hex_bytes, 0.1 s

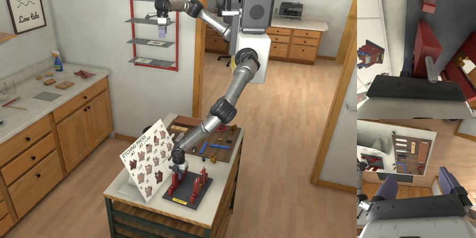R -95 496 1935, 0 100 0, 5 0 100, 94. L 10 1119 1295, -1 100 2, 90 1 -43, 19. Base. Camera 1195, 0 50 86, 100 -1 0

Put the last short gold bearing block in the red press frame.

800800800800800800000800800800800800800B69800800800
